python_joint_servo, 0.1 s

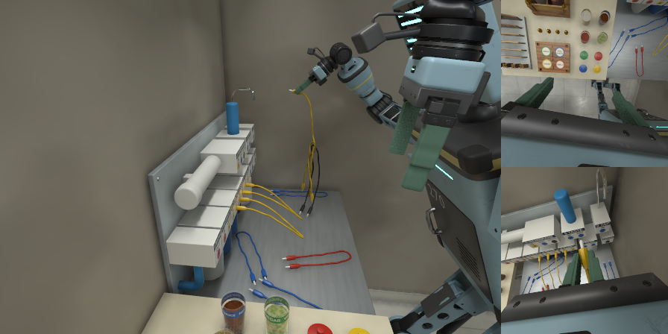R joints 115 80 -44 101 82 -91 18, 486 -513 541, 75 -1 -66, 0 -100 1, 14. L joints 19 128 44 104 -45 102 -151, 355 331 561, 13 -2 -99, -17 -99 0, 110. Torso joints 434. Base. Camera 496 688 693, 15 -91 -38, -99 -15 -3
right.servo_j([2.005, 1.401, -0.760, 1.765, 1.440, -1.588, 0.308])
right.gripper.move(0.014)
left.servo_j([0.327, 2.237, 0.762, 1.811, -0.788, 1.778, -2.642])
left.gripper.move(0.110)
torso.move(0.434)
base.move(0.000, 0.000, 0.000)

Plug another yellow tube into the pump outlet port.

right.servo_j([2.056, 1.350, -0.741, 1.778, 1.426, -1.670, 0.353])
right.gripper.move(0.000)
left.servo_j([0.327, 2.236, 0.762, 1.811, -0.789, 1.778, -2.643])
